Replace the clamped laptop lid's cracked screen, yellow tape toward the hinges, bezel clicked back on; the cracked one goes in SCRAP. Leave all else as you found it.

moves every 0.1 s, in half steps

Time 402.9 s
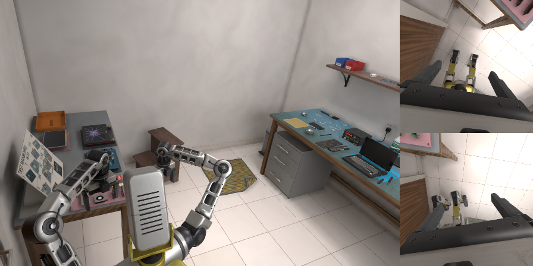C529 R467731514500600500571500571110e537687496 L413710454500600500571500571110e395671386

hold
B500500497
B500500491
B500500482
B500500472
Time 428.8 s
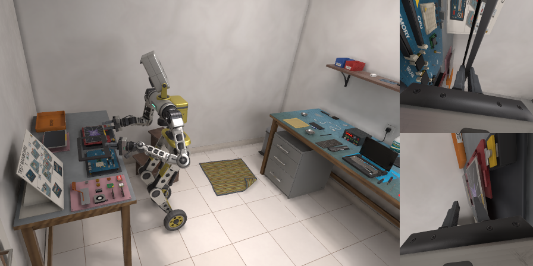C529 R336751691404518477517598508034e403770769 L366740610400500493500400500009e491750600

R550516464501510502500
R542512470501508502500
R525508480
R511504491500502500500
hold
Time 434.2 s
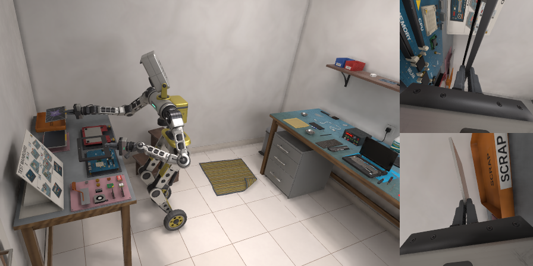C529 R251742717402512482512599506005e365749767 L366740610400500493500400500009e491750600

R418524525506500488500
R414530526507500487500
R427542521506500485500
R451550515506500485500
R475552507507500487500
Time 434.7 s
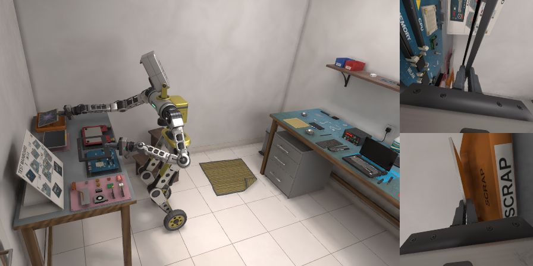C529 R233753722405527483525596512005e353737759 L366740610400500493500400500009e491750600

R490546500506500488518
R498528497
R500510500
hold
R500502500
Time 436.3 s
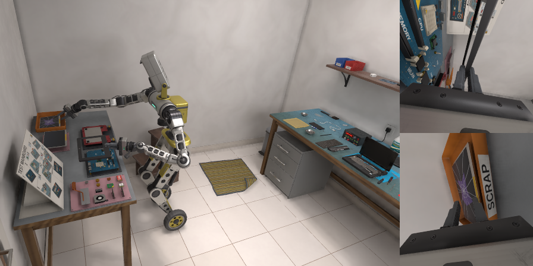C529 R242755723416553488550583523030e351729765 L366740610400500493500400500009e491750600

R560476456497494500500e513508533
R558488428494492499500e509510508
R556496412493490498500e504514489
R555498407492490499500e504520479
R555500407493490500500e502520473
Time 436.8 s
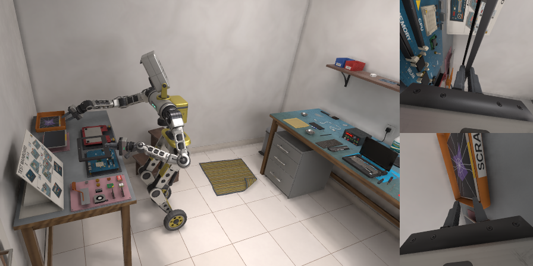C529 R257751705418553479549584523030e353733767 L366740610400500493500400500009e491750600

R555498407494490499500e501518469
R554498410493490498500e502516466
R555498407493490498500e501516462
R555500407493490500500e501516459
R555500407493492500500e502516453
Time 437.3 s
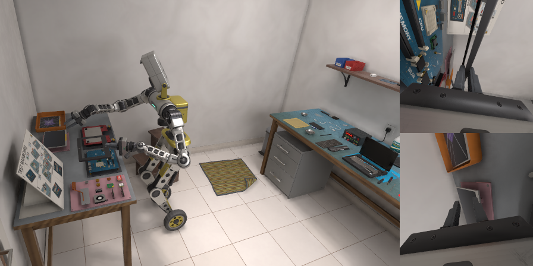C529 R272751680421552469547585522030e353737757 L366740610400500493500400500009e491751600

R550502411494494499500
R545504415497494500500
R535506430
R524506449
R512504473
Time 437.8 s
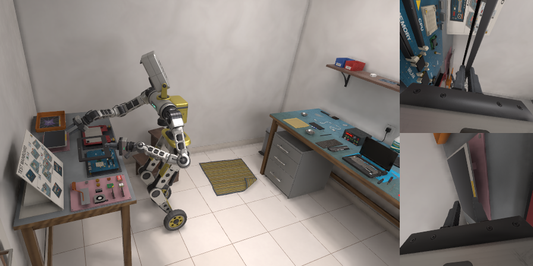C529 R283752660422552465547586522030e355741744 L366740610400500493500400500009e491751600

hold
hold
hold
hold
R492516499499500498500
R480532497e501500494
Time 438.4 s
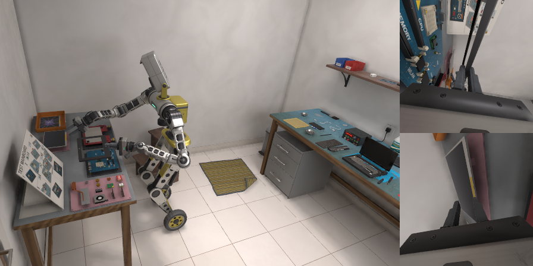C529 R283753659422552464547586521030e355741743 L366740610400500493500400500009e491750600

R476538496e499498488
R477530493502500499500
R475524491
R477518490500500500500
R485510494
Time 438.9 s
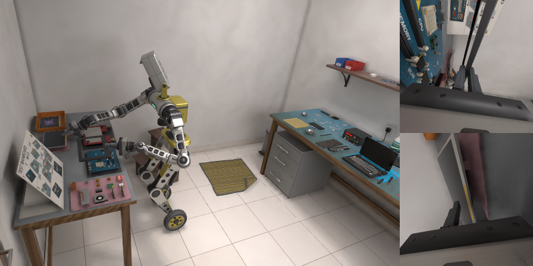C529 R276761657423553465548585522030e355740738 L366740610400500493500400500009e491750600

hold
hold
R500500500500500500495
hold
R500500500500500500495
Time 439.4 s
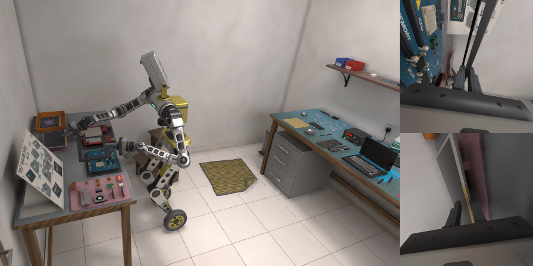C529 R275762657423553465548585522025e355740738 L366740610400500493500400500009e491750600

hold
R502500499500500500495
hold
R500500500500500500495
hold
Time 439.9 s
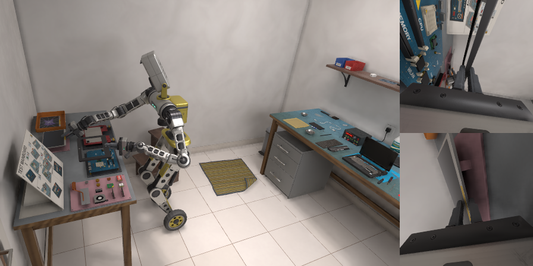C529 R275761657422552465547586521015e355740738 L366740610400500493500400500009e491750600

hold
hold
R501508502502500496495
hold
hold
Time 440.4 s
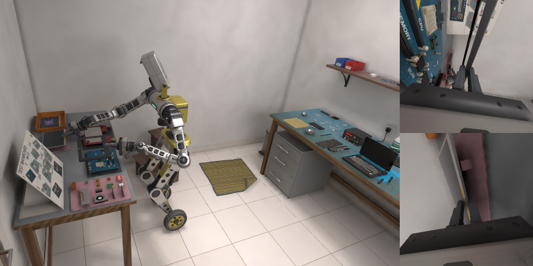C529 R275761657422551464546586521014e355741738 L366740610400500493500400500009e491750600

R504498502498500504500
R504488502494500512500
R502480503494500515504
R498476501492500516500
R497476500491500517504
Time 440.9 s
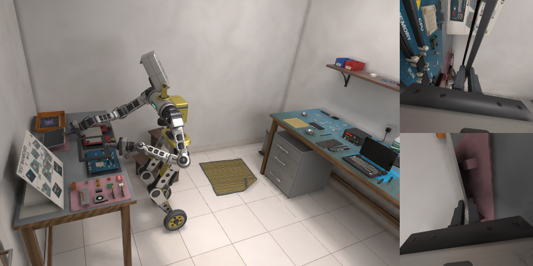C529 R276757657416540462536592516009e357743741 L366740610400500493500400500009e491750600

R497470500492500519504e503506508
R511462504492500516504e502504516
R528452514494500515504e506510528
R554452524493500513500e513520543
R577468534496500511500e522528554
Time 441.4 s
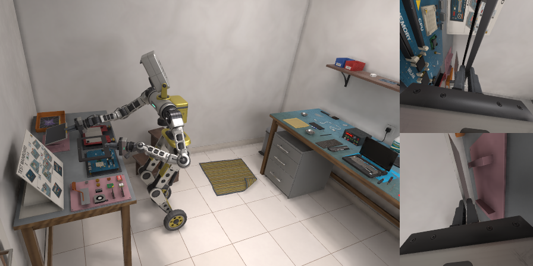C529 R282747660412524460522597510005e359746747 L366740610400500493500400500009e491750600

R591484539496500508500e538540552
R593492542e549546548
R594496544498502504500e549538548
R594496544499502506500e543528550
R596498542498500504500e542522551
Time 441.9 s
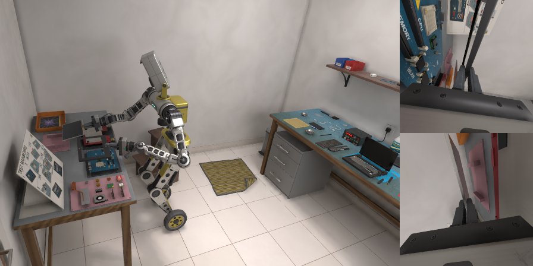C529 R307744671411520460518598508005e370756760 L366740610400500493500400500009e491750600

R596498542498500504500e542520548
R593498542498500504500e543518545
R589500540498500504500e545516541
R577512534e544512537
R560526525e541510534
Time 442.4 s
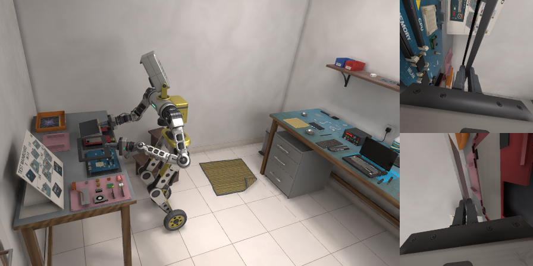C529 R330745682410517459516599507005e381760772 L366740610400500493500400500009e491750600

R538538516
R522538509e535510519
R510526503e526508510
R503508500e512504503
R500498500500500503500e503502500
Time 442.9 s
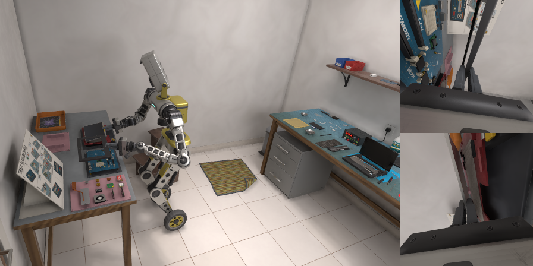C529 R336753684410517459516599507005e389762776 L366740610400500493500400500009e491750600

hold
hold
hold
R501506502
R503512500500498503500e519506505
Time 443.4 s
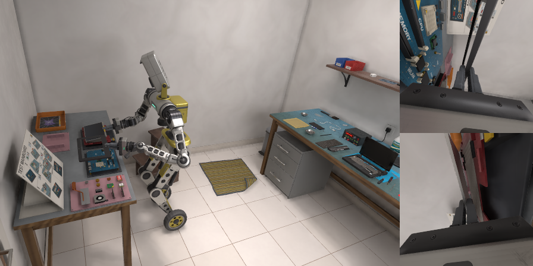C529 R336753685410516459515599507005e389762777 L366740610400500493500400500009e491750600

R503512500e525508503
R501508502498500501500e520508500
R500506500e512504499
R500504500
hold
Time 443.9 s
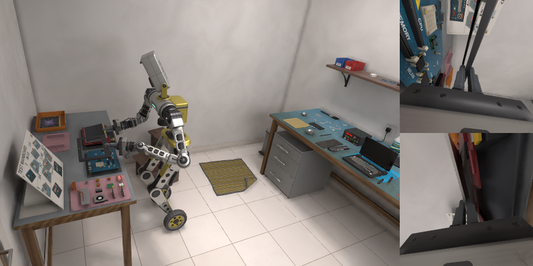C529 R336755685410516459514599506005e393764777 L366740610400500493500400500009e491750600

R500502500500500500519
R499500498
R496500498500500500510
hold
R496500498
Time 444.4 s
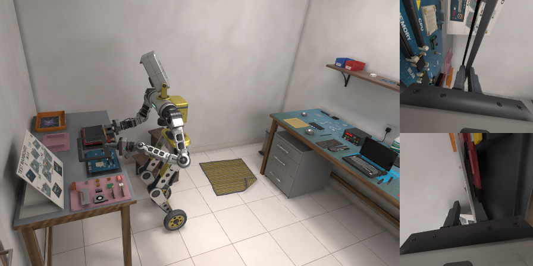C529 R336756684410516459514599506030e393764777 L366740610400500493500400500009e491750600

hold
R497500500500500500522
hold
R500504500
hold
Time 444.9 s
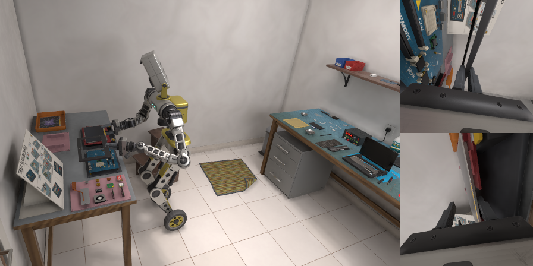C529 R335756684410516459514599507052e393764777 L366740610400500493500400500009e491750600

hold
hold
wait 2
R519500508
R532498516498500501500
R531482517498500507500
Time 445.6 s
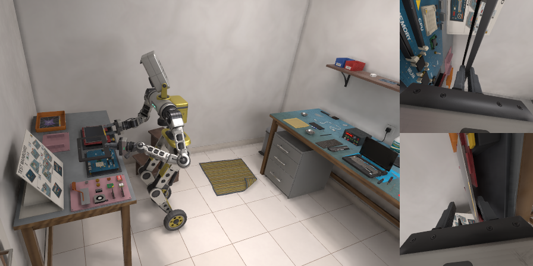C529 R340756686410515459513599506052e395764778 L366740610400500493500400500009e491750600

R519466515496502511500e504496512
R509472508e498496507 Le501494494
Re498498501 Le499488488
R496494501500500500495 L498500501
R478476507502500496500 L495500516
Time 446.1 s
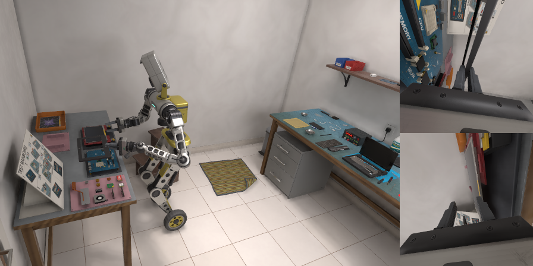C529 R341750688409511459510599504047e396763780 L366740610400500493500400500009e490749598

R455454514504500489495 L489502539
R436456519508500481500 L484502561e470544536
R429468519512500473495 L477504576e460554546
R427474521516500468500 L473504589e450554553
R427476521516500465495 L473504596e446552562
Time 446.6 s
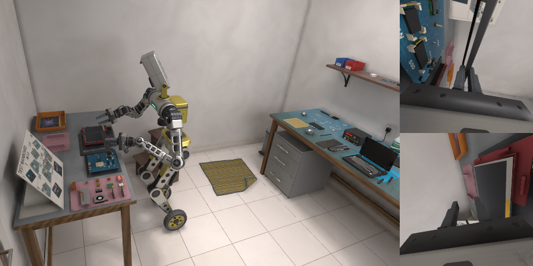C529 R323740693414534462531594514032e380756778 L360741629400500492500400500009e481760608

R427476521514500466500 L473504599e448548570
R430476521514500466495 L471506600e449544578
R435478520514500469500 L470506599e451536581
R441480518512498473495 L472504598e455530583
R453482514509498478500 L473504599e459522585
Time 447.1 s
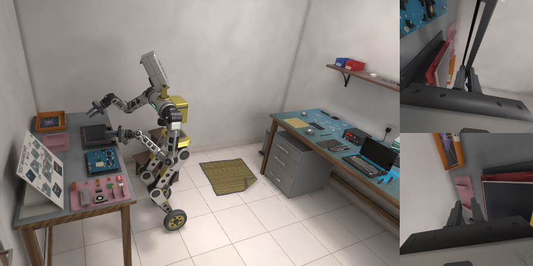C529 R305734698427561467555579525022e363745772 L352742656400500492500400500009e468771629

R467486510507500482495 L471506600e461516583
R484492505 L472508598e453506557
R496498501500500497495 L472510592e442498527
L474516581e442492510
R500500500500500500496 L476524567498502501500e447490503
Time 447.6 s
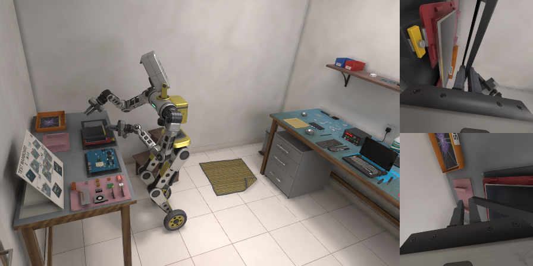C529 R302733699431566469560575527006e359741770 L345745680400499492501400500009e454772643

L479528551e457490500
R500500500500500500497 L484524538e464490500
L491514522e479492499
Le492498499
hold
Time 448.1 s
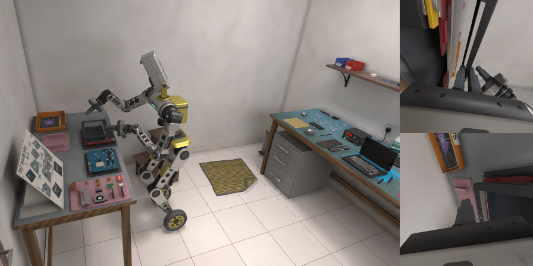C529 R302733699431566469560575527000e359741770 L342750687400499493501400501009e447770643

hold
R500500500
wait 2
R499512483502500499500 L500516500
R499522466503500498500 L500530500
R500534447504500495500 L499536498
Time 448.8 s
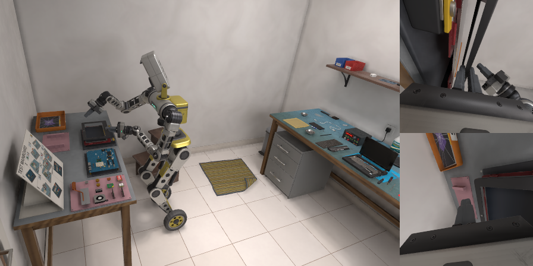C529 R302736694432567470561574528000e359742767 L342754687400499493501400501009e448771643

R498542436502500493500 L500532500
R501548429502500493500e496508445 L500526500
R502550430502500493500 L500518500
R504550444502500496500 L500514500
R508552458 L500512500e498500497
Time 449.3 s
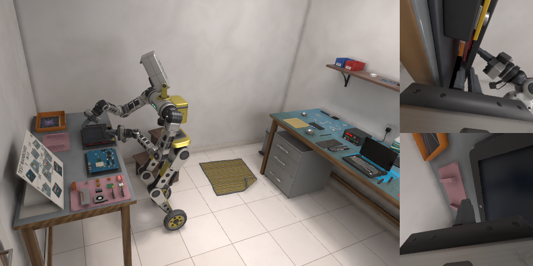C529 R303749678436571472565570529000e358745753 L342759687400499493501400501009e450771643

R509548473 L500506500e498500497
R508542481 L500504500e499500498
R504528489500500500500
R502520496 L500504500
R500512500 L500506500
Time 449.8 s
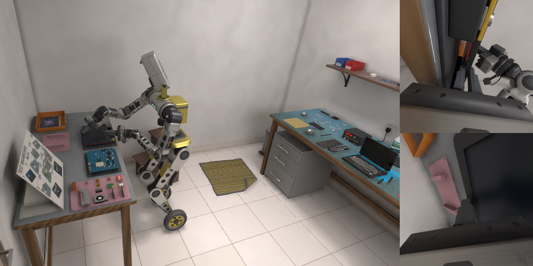C529 R304757674436571472565570529000e361749751 L342760687400499493501400501009e449771643

R500514500 L500510500
R500520500 L500514500
R500524500 L500520500
R500528500 L500524500
R498532501 L500526500
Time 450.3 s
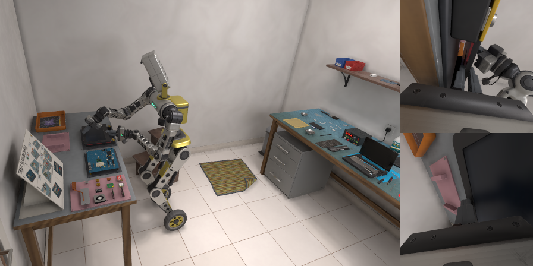C529 R304758674434570471563572529000e362750752 L342760687400497493503400501009e449771643

R498532501
hold
hold
R498516501 L500514500502500493500
R498502501 L500506500502500493520
R498500501 L500504500
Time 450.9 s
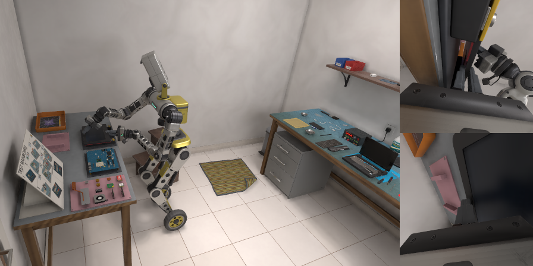C529 R304758674435570471564571529000e362750751 L342760687400498493502400501015e449771643

hold
hold
R500500500 L503500500
R500482500e489486499 L520498503
R500460503500500500540 L537496502502500499531e521504489
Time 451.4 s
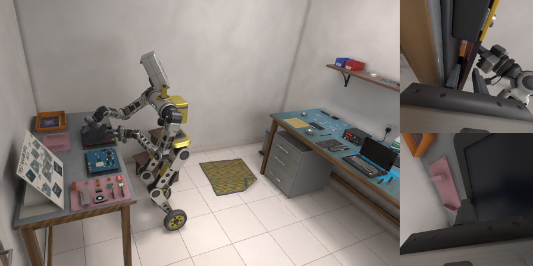C529 R304756674436572472565570530000e361749751 L343760687400500493500400500029e451772643

R499440518498500501540 L550490497502498496500e524502479
R498436537498500501540 L557486486504496489500e522500470
R496438564499500506521 L562490472507494480500e529502472
R498444582496500508500 L556464464509494478500e516500475
R497450591496500508500 L542462470508494481500e505498484
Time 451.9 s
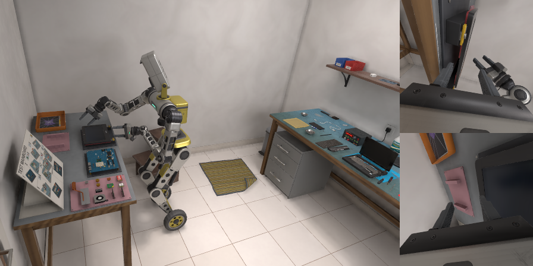C529 R304740686433568470562573528060e358744760 L358754682401511490489401495060e456772636

R496456584498500507500 L531472478506496485500
R499464567498500507500 L516484485
R499474548
R498486524
R498496507
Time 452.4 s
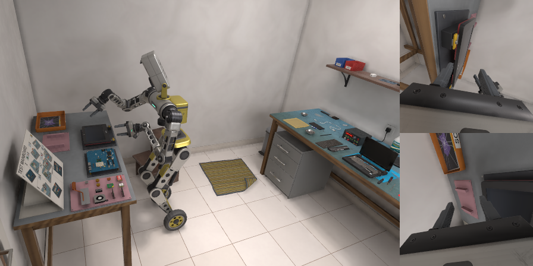C529 R303732702430565469559576527060e360741773 L362750679402518489482402492060e457772635

hold
hold
hold
hold
hold
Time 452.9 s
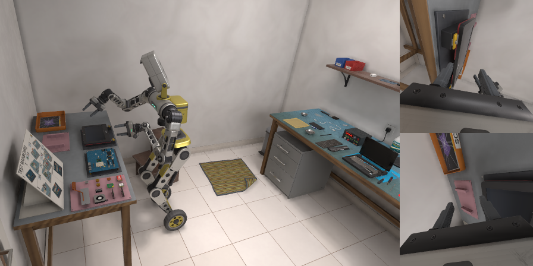C529 R303732702430565469559576527060e360741773 L362750679402518489483402492060e457772635

hold
hold
hold
hold
hold
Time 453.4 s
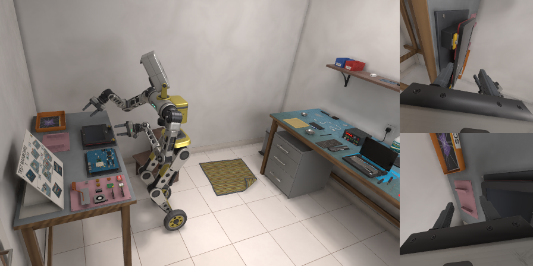C529 R303732702430565469559576527060e360741773 L362750679402518489483402492060e457772635

done
